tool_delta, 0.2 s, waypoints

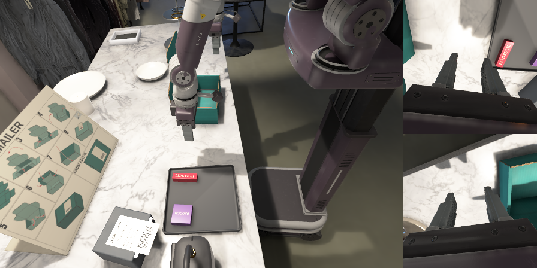R 25 504 993, 0 100 1, -12 1 -99, 51. L -81 535 519, -4 100 2, -10 1 -99, 43. Base. Camera 663, -6 73 69, 100 8 0

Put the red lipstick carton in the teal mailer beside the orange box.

R500500500500500500500 L490565517499502500498 B500500500
